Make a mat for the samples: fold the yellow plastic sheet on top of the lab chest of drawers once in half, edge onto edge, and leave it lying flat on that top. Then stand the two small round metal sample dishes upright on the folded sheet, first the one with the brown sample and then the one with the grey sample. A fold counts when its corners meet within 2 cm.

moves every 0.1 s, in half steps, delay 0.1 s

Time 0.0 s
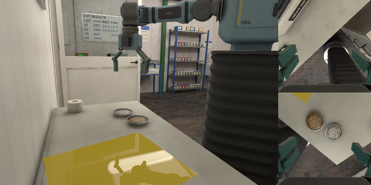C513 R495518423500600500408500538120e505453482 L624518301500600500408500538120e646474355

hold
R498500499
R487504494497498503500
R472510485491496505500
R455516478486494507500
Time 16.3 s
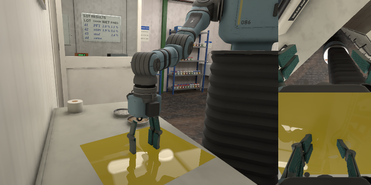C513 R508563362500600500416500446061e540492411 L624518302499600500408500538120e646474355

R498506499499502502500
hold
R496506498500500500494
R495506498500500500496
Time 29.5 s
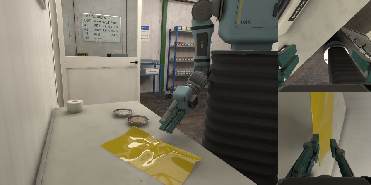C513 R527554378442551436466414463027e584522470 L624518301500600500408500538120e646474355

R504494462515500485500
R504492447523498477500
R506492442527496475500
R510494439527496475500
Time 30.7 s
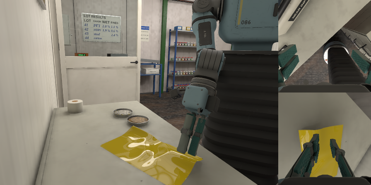C513 R534556346471590468441457432027e572513422 L624518301500600500408500538120e646474355

R506528507
R502516505
R499504502
R497486507
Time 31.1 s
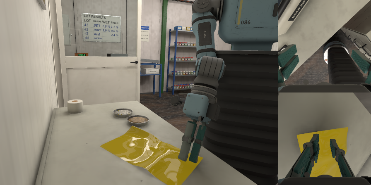C513 R535560347472590468441457432027e572513422 L624518302500600500408500538120e646474355

R495472515
R495468517
R494474515
R496484509
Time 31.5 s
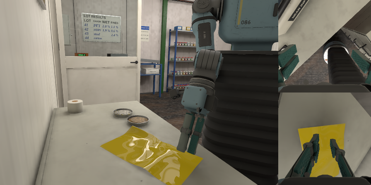C513 R535555349472590467441457432027e572514424 L624518301500600500408500538120e646474355

hold
hold
hold
R479498517503500497500
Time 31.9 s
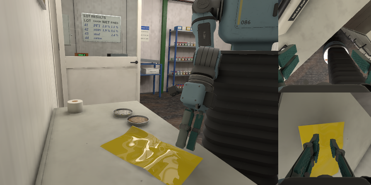C513 R534554350472590467441457432027e571514424 L624518301500600500408500538120e646474355

R457500538508500492500
R436500555511500490500
R426500563514498489500
R419500569516498489500
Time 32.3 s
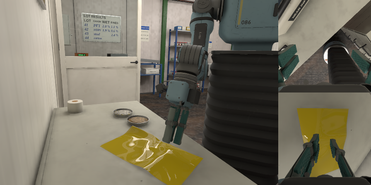C513 R525554358477593473439464429027e563515427 L624518301499600500408499538120e646474355

R418502571516498488500
R422504568516500489500
R430506563513500490500
R436506559513500490500
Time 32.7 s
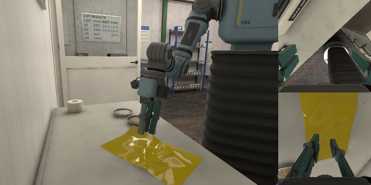C513 R508555373485597483437477425027e544512435 L624518301500600500408500538120e646474355

R442508553513500490500
R460516537
R480522522503500497500
R494526513
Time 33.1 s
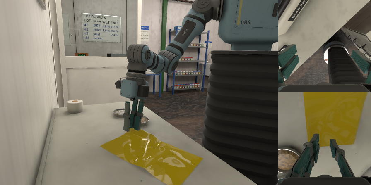C513 R497557382491599489436486424027e534507439 L624518301500600500408500538120e646474355

R502524505
R504516502
hold
hold
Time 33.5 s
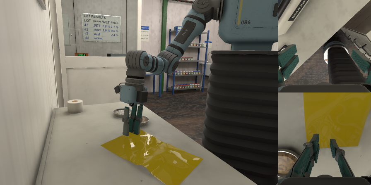C513 R497562383491599490436486424027e534508440 L624518301500600500408500538120e646474355

hold
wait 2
R505480504500500500505
R508462512500500500524
R511462529501502498500
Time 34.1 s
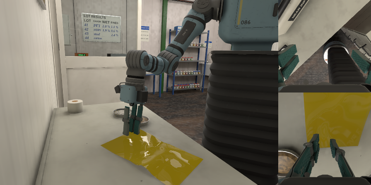C513 R497560384491599490436486424028e534508441 L624518301500600500408500538120e646474355

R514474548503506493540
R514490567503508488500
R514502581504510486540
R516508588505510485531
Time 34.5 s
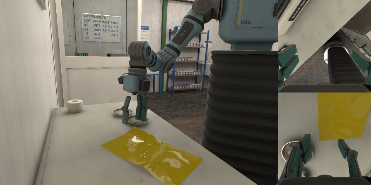C513 R500554393494599491433489426075e530508451 L624518301500600500408499538120e646474355

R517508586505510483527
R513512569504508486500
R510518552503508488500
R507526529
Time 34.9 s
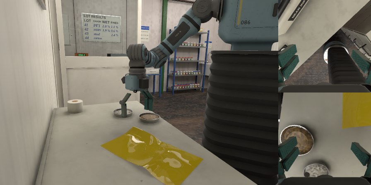C513 R503556409502600493428497431120e525503469 L624518302500600500408500538120e646474355

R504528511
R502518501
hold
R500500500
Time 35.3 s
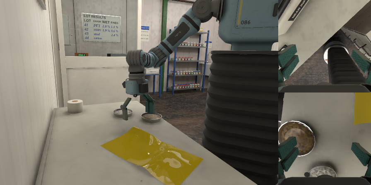C513 R504561413506600494426500433120e526503471 L624518301500600500408500538120e646474355

hold
R503498503
R513488510
R524480519
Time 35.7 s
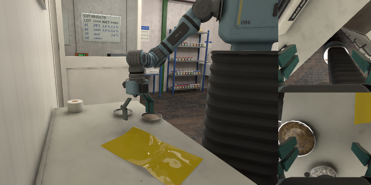C513 R504561413506600494426500433120e526503472 L624518301500600500408500538120e646474355

R535482531
R541488536
R543496537
R538504532
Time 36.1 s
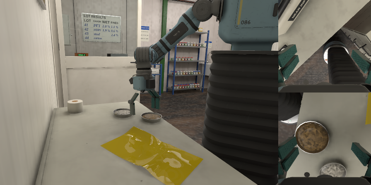C513 R512557420504600493426499433120e524499480 L624518301500600500408500538120e646474355

R523516521
R509522509
R502516501
hold
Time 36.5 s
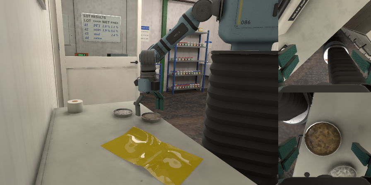C513 R516561423505600494426500433120e526498485 L624518301500600500408500538120e646474355

R500500500
hold
R502502501500500500485
R505508502
R509514504
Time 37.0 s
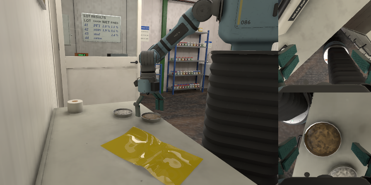C513 R516561423506600494426500432120e526499485 L624518301500600500408500538120e646474355

R507512503
hold
hold
R502498501500500500478
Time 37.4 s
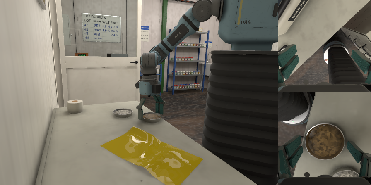C513 R517564424506600494426500432105e528501486 L624518301500600500408500538120e646474355

hold
hold
hold
R500500500500500500493
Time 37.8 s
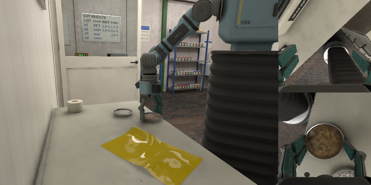C513 R517563424505600494426500432087e528500486 L624518301500600500408500538120e646474355

hold
hold
hold
R498478499
R499458493
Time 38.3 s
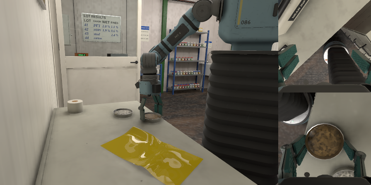C513 R517563424505600494426500432087e528500486 L624518301500600500408500538120e646474355

R501460468
R503476438
R505488415
R507496405
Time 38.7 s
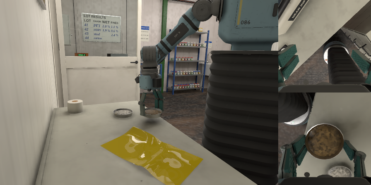C513 R517556417506600494426500432087e527502479 L624518302500600500408500538120e646474355

R510498404
R510498404
R508498403
R508498403
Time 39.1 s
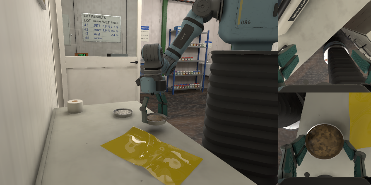C513 R519556397507600495426501432087e536512455 L624518301500600500408500538120e646474355

R508498403
R508498403
R506498402
R507498400
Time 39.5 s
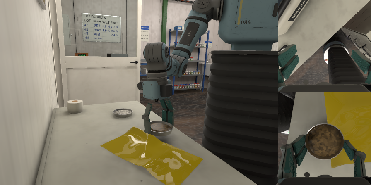C513 R521556377507600495426501432087e543511433 L624518301500600500408500538120e646474355

R507496405
R506498407495500502500
R504506427
R503516449
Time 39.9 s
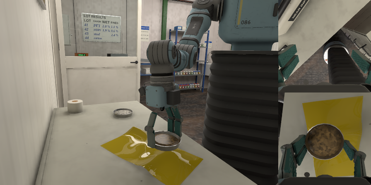C513 R522556357507600495426502432087e546499414 L624518301500600500408500538120e646474355

R501524472
R500528491
R498524499
R499518502
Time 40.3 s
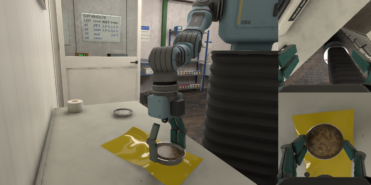C513 R523561350506600494426500432087e546491407 L624518301500600500408500538120e646474355

R499510502
hold
hold
R500500500
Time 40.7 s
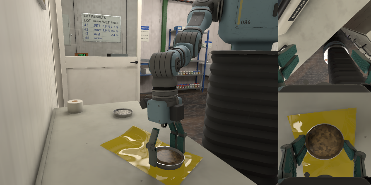C513 R523563350506600493426500432087e546491406 L624518301500600500408500538120e646474355

hold
hold
hold
R500498500500500500519
R500492500500500500521
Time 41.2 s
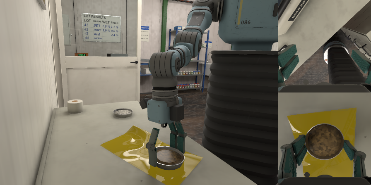C513 R523563350506600493426500432087e546491406 L624518301500600500408500538120e646474355

R500480500
R498468504500500500506
R494456513
R490456528502500501500
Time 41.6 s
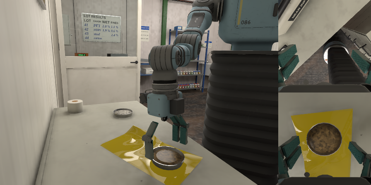C513 R522558351506600493426499432110e546493408 L624518301500600500408500538120e646474355

R477472557
R465492585504500500500
R460504600504500500500
R457506606504500500504
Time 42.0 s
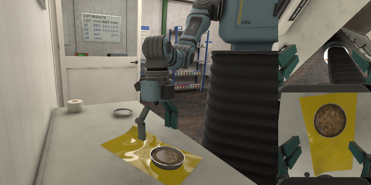C513 R517553364504600494426499432110e544501418 L624518301499600500408499538120e646474355

R456506605504500502500
R456504605504500502504
R458504604504500500500
R457506606506500501500
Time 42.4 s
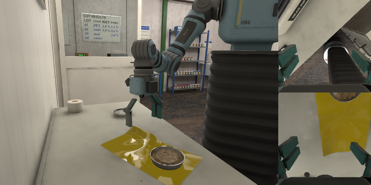C513 R508554386503600495426499432116e536508438 L624518301500600500408499538120e646474355

R456506605
R455504607504500500500
R457504608504500500500
R457504606504500502504
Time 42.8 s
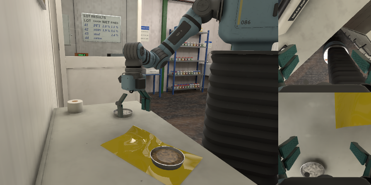C513 R498555408502600497426500432116e526505460 L624518301500600500408499538120e646474355

R456504603504500502500
R457504601504500502500
R463506589
R473510567504500502500
